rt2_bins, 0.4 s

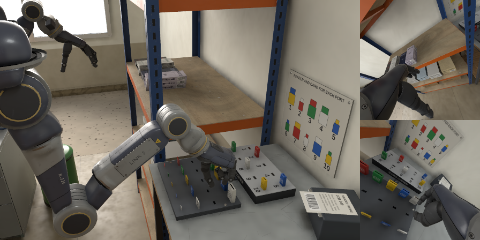R 493 -273 71, 3 0 -100, 95 -32 3, 10, tips 15 29 124, 16 64 126, 6 43 74, -10 41 66, -22 39 59. L 326 355 259, 0 0 -100, -100 0 0, 96, tips 15 12 123, 21 -106 124, 4 -106 125, -13 -107 122, -28 -104 102. Base. Camera 66 -790 583, 46 77 -44, 85 -52 -2

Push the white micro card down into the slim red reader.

0 64 147 109 127 131 133 230 128 128 128 128 128 128 128 128 128 128 128 128 128 128 128 128 128 128 128 128 128 0 128 128 128 128 128 128 128 128 128 128 128 128 128 128 128 128 128 128
